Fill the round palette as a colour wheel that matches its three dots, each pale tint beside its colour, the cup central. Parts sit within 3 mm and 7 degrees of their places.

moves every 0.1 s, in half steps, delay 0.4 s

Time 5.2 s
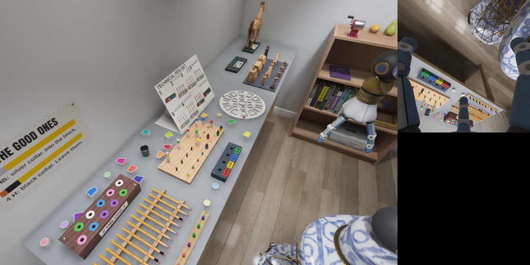C545 R622628374501600500470500405142t500418647i571541647m429541647e654555300

hold
R497502503t500506500i495497500m505497500
R494506507t500512500i490494500m510494500
R489510514t500511500i490494500m510494500
R485514521t500509499i491495499m509495499
R479522530500506500500t500506500i491495500m509495500
R473528537500514500500t500505500i490495500m510495500
R466534541500526500500t500506500i490494500m510494500
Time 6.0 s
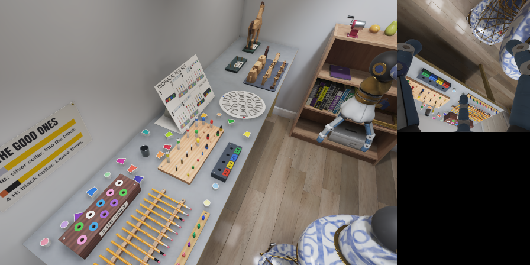C545 R621629375501600500470500404130t500427647i563536647m437536647e653555301

R462538547500538500500t500507500i490494500m510494500
R460538554502552500500t500508500i490494500m510494500
R459540558502564499500t500508500i490494500m510494500
R463544559500574500500t500508500i490494500m510494500
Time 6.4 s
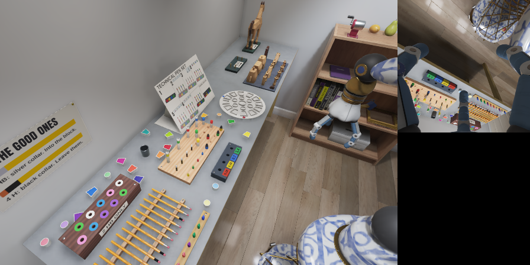C545 R616634382501600499463499407107t500435647i552530647m448530647e641552306

R462544557501582502500t500508500i490494500m510494500
R458542554502586500500t500508500i489494500m511494500
R459542552500588500500t500510500i489494500m511494500e425558554
R460542554500586502500t500512500i495497500m505497500e432564554
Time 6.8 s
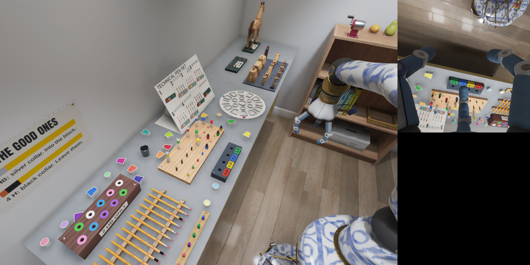C545 R607643394501600499428500430082t500445647i540523647m460523647e603555315

R460542554501586502500t500512500i495497500m505497500e445564551
R459540552502588500500t500512500e454564547
R459540552500588500500t500504499i493496498m507496498e460564546
R458542554500586502500t500514495i481489491m519489491e468564546
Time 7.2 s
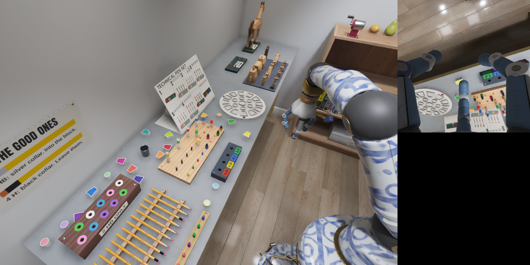C545 R598652406501600498401501488056t500456647i528516647m472516647e584567328

R460542554501586502500t500504500i501500500m499500500e477564546
R460540554501588502500t500509498i493496497m507496497e482566543
R458540554500588502500t500497502i510506504m490506504
R459540552500588502500
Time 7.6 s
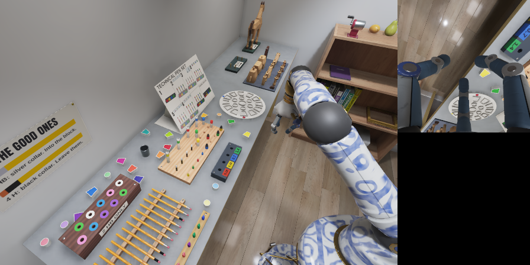C545 R589661418501600499414501551040t500468646i522513646m478513646e573582339

R460540554502588500500t500496502
R461540552502586500500
R461538550501582502500e514558544
R466536547501574502500e519556542
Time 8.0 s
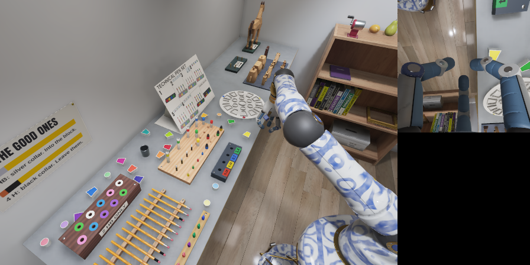C545 R580671430500600499463501593030t500475645i519511645m481511645e569597349

R469534542502564500500e523550540
R476532533501552502500
R481528526501540502500
R487526521501526502500
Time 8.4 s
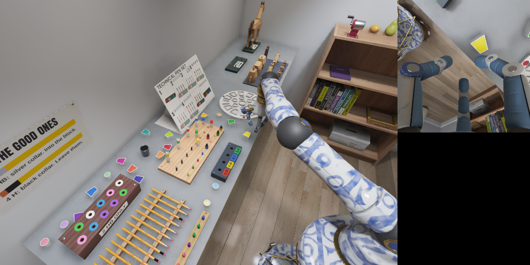C545 R572680441501600499525500597040t500472647i524514646m476514646e571611359

R490524514
R494518507500504500500
R498512501500502500500
R500508500
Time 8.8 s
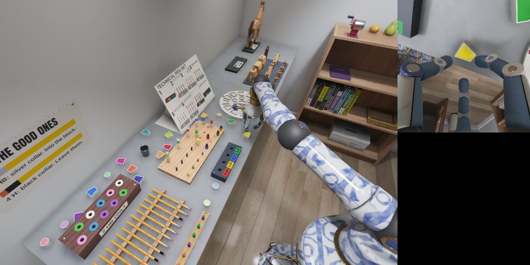C545 R567687448501600500557500582040t500472647i524514646m476514646e576621367

R500504500
hold
hold
hold
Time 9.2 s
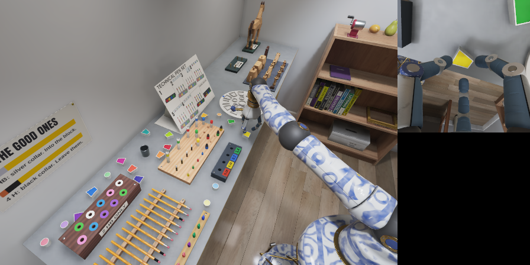C545 R566691449500600500560500580040t500472647i524514646m476514646e579624369

R501504496
R503512495
R504520493500502500500
R503528495
R501528496
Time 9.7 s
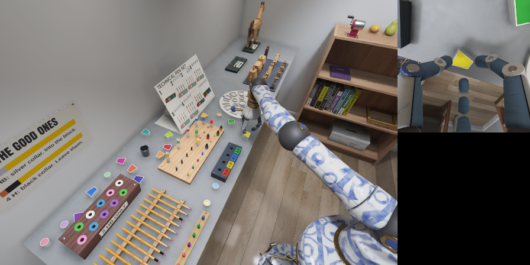C545 R566692449500600500559500580040t500472647i524514646m476514646e578624369

R500524498
R500520500
R500514500
hold
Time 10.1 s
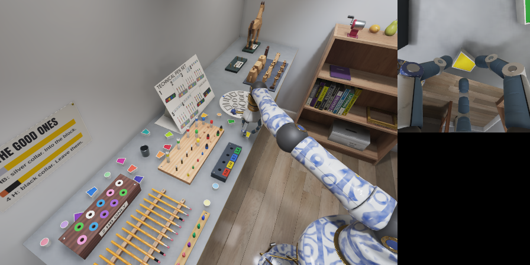C545 R566696448500600500560500580040t500472647i524514646m476514646e576625368

hold
hold
Rt500505500i496498500m504498500
hold
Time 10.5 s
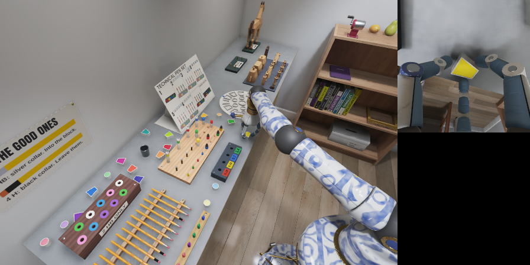C545 R566701448500600500560500580040t500472647i524514646m476514646e576627368

Rt500505500i496498500m504498500
Rt500505500i496498500m504498500
Rt500505500i496498500m504498500
Rt500505500i499499500m501499500
Rt500502498i497498498m503498498
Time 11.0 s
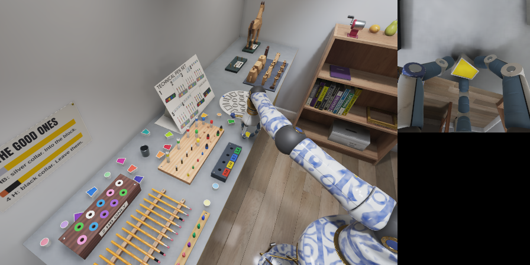C545 R566701448500600500560500580034t500475647i522513646m478513646e576627368

Rt500505497i492495496m508495496
R502492500t500505497i491495496m510495496
R502474500m509496497
R500462500
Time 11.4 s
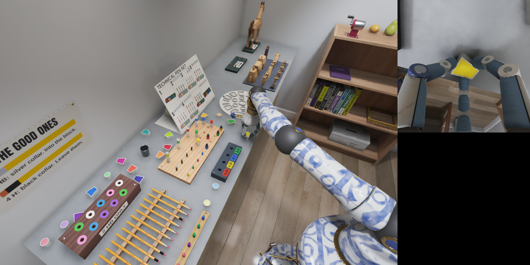C545 R566701448500600500560500580029t500480647i520512647m480512647e576627368

R498460500e499488496
R500470500
hold
hold
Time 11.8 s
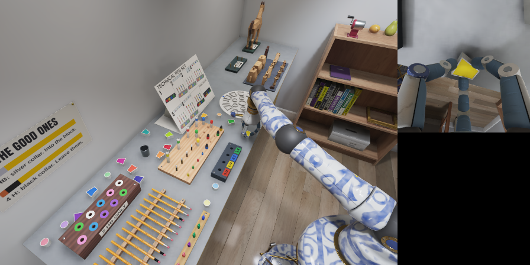C545 R567698448500600500560500580026t500480646i520511646m481511646e576626368

R500500500
hold
R500494500i491497496m509497496
R500482500e499480498
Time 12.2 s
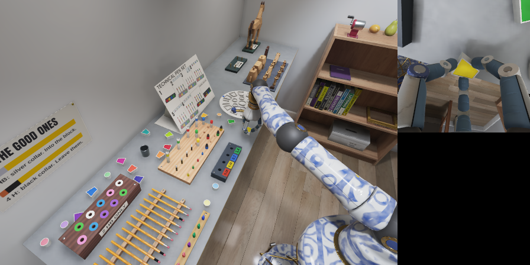C545 R566692448500600500560500580026t500480646i519511646m481511646e576624367

R500464500e499462498
R500454500e498452500
R500454500e500454500
R500458500e498456500
R500468500e500468498
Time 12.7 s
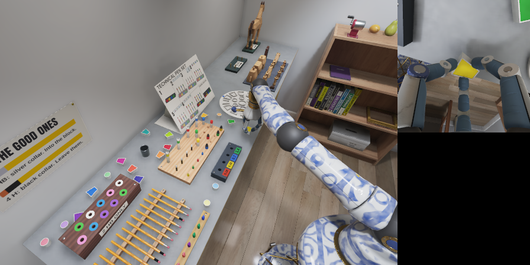C545 R566690448500600500560500580026t500480646i519511646m481511646e576622367

hold
hold
hold
Rt500504499i491498497
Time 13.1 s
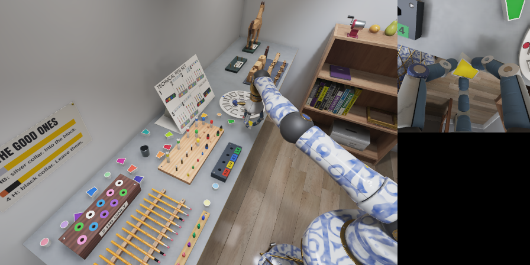C545 R566680448500600500560500580026t500481646i519511646m481511646e576612367

hold
hold
B503496498
B509488495
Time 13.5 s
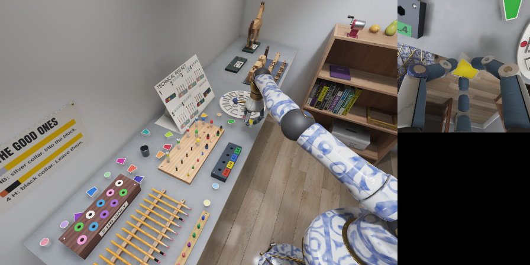C545 R566679448500600500560500580026t500481646i519511646m481511646e576611367

B515478492
B520470490
R502500500 B525463487
B529457484
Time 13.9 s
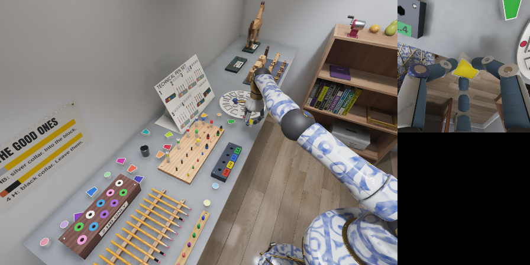C545 R567678448500600500560500580026t500481646i519511646m481511646e576610368

B532452482
B535448481
B536446480
B537444480
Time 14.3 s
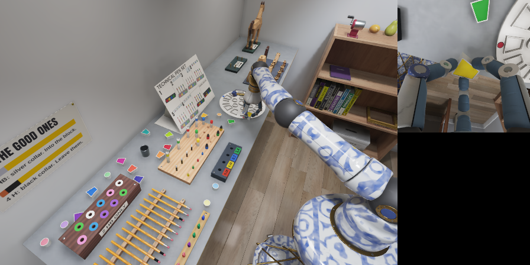C545 R567679465500600500563500578026t500481646i519511646m481511646e574610385

B537446480
B535448481
B533451482
B530455484
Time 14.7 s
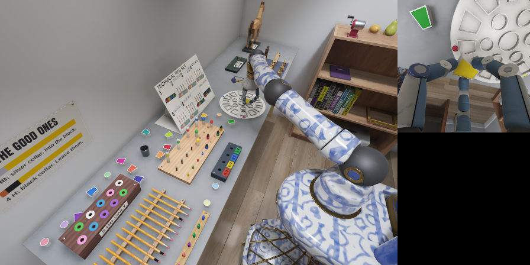C545 R570679495500600500567500574026t500481646i519511646m481511646e572610414

B525462486
B521470489
Ri490497496m510498496 B516478492
B510486495
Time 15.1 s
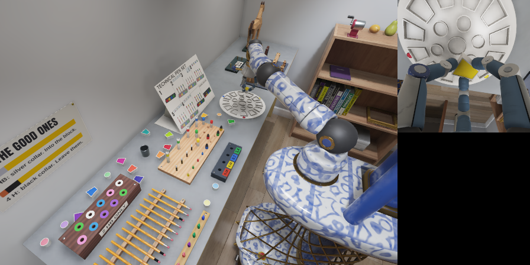C545 R574679526500600500571500570026t500481646i519511646m481511646e571610445

hold
Rt500503499i491498497
hold
hold
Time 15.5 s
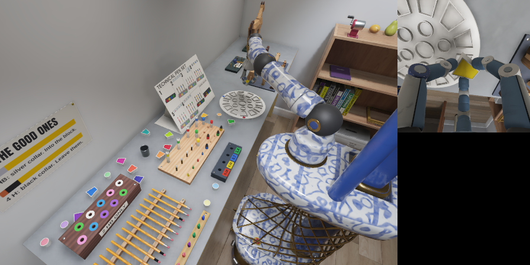C545 R577679545500600500574500567026t500481646i519511646m481511646e572610464

hold
hold
R500498500
R500496500i490498497
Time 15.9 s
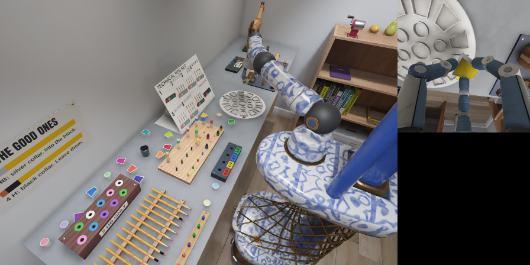C545 R578679546500600500574500567027t500481646i519512646m481512646e572610465

R500494500
R500494500
R500492500
R500490500
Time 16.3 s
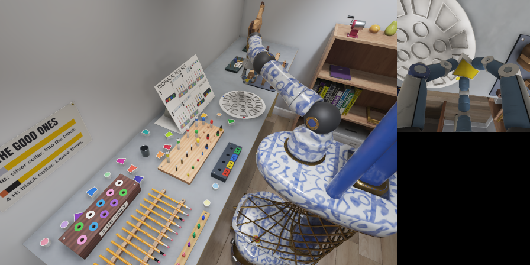C545 R578679546500600500574500567027t500481646i519512646m481512646e572610465

R500488498
R500486498
R503486497500498500500
R507486496500494500500
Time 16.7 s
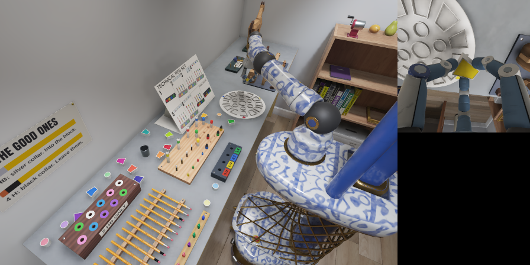C545 R578677546500600500574500567027t500481646i519512647m481512646e572610465

R510490492500482500500
R511496488500468500500t500502499i490498496
R513502487500452500500
R516504485500438500500
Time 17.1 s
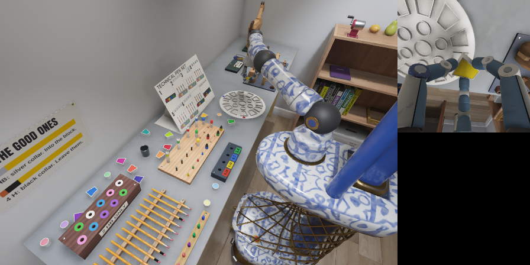C545 R578675546500600500574500568027t500481646i519512647m481512646e572608465

R518508484500426498500e486490490
R519508482500418498500e486492490
R518512484500416500500e490492489
R520512484500414500500
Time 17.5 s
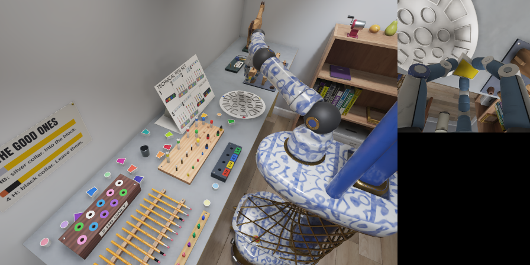C545 R581674544500600500556500583027t500481646i519512646m481512646e570605463

R518512484500414498500
R516512483500414498500
R516514485500412500500e499490496
R515512487500412500500
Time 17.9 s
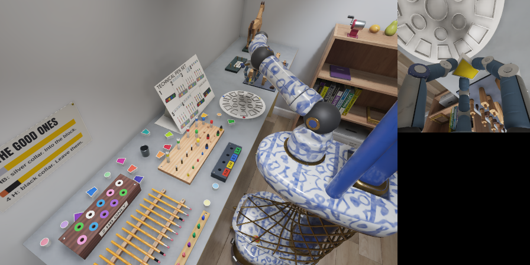C545 R585676540500600500500500600027t500481646i519512646m481512646e568603461

R513512487500414500500
R513512487500414500500
R513512491500414498500e503488497
R511512490500416498500e502492499
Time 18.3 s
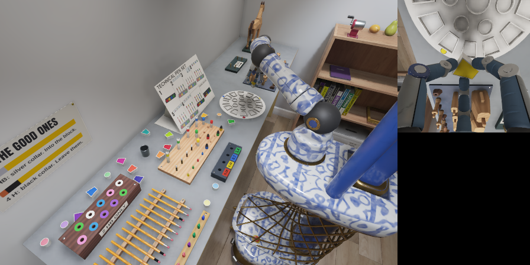C545 R589679537500600500438500579027t500481646i519512646m481512646e567599460

R508512492500420500500e506490499
R508512494502426500500e508488500
R508512494502440500500e504492499
R503512495500454500500e506496501
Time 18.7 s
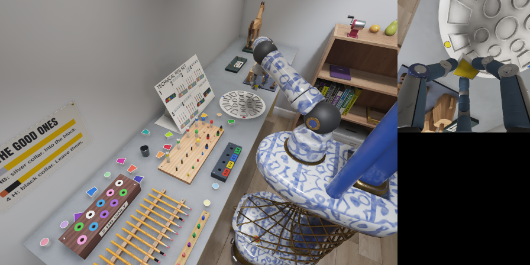C545 R592682534500600500403500524027t500481646i519512646m481512646e568596460

R503510497500470500500e505498503
R502510499500484500500
R502510499
R502510499
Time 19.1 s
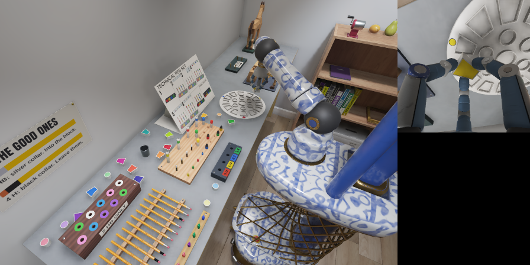C545 R593685533500600500404500470027t500481646i519512646m481512646e570594460

R500508498
R500506500
R500506500
R500506500
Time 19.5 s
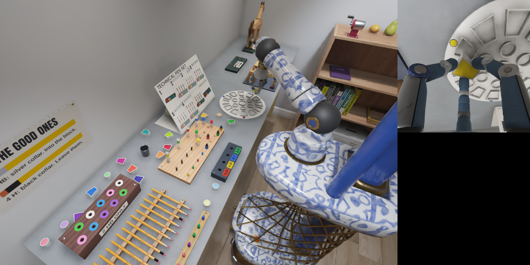C545 R594687532500600500410500456027t500481646i519512646m481512646e570594460

hold
hold
R500500500
hold
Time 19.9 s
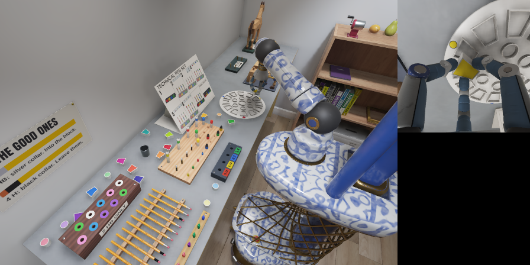C545 R594689532500600500410500456027t500481646i519512646m481512646e570595461

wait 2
R503502497500498500500
R505506495
R507510496
R507514496
R503518497i490497496
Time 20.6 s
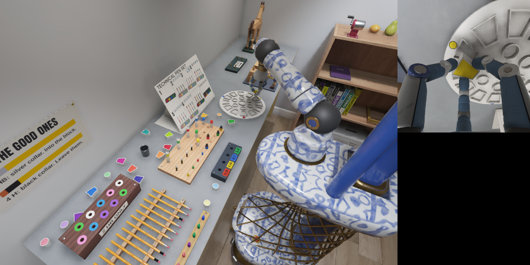C545 R594690532500600500410500456027t500481646i519512646m481512646e570595461

R500520498
R500520500
R500518500
R500516500
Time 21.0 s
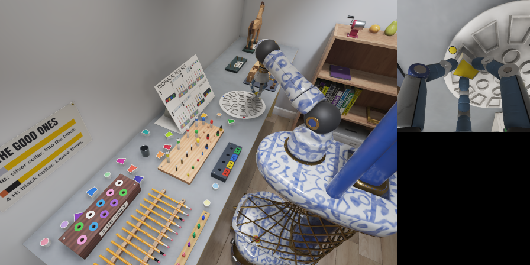C545 R595692531500600500410500456027t500481646i519512646m481512646e571596461

R500512500
R500508500
R500506500
hold
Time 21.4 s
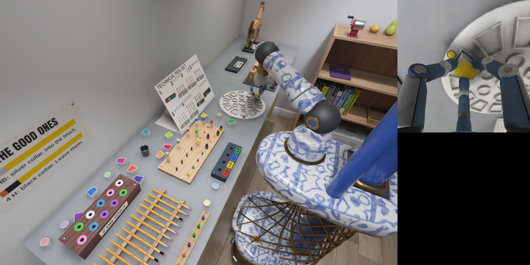C545 R595697531500600500410500456027t500481646i519512646m481512646e571598462

hold
Rt500501499i493498497m507498497
Rt500501500i497499499m502499499
Rt500499500i501500500m499500500
Rt500499500i501501500m499501500
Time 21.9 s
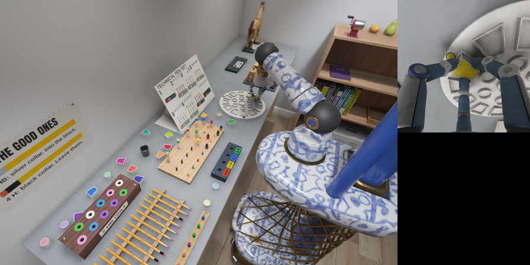C545 R595698531500600500410500456028t500480646i519512646m480512646e571599462

Rt500498500i501501500m499501500
Rt500497500i502502500m498502500
Rt500497500i502502500m498502500
Rt500497500i502501500
R500496500t500497500i501500500m499500500
R500482500
R495468495t500498500
R478460472500510500500e470468470
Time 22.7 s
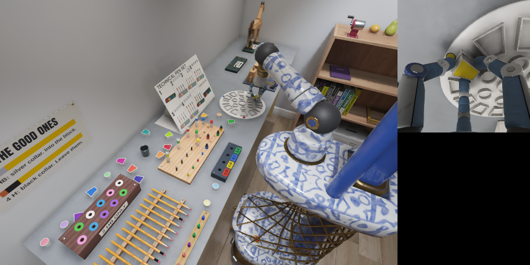C545 R595699531500600500410500456034t500477646i522514646m478514646e571599462

R456458444500524500500e446456450
R433470418498544500500e430454430
R418486402498564500500e423460418
R412494395498576500500e423468408
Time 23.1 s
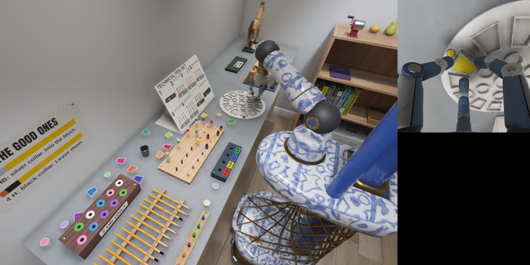C545 R595694530500600500410500457037t500474646i523514646m477514646e571597461

R413494391498580500500e427476402
R415494391496582499500e434482398
R414494393496582499500e441488395
R417496398498580501500e449496395
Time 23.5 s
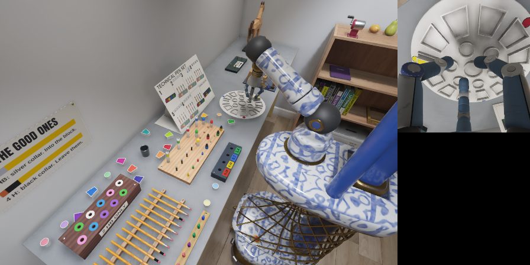C545 R579688512500600501400500493037t500473646i523514646m477514646e557587447

R426500406498576501500
R438508424498560500500
R454518444498540500500
R473524467498522501500
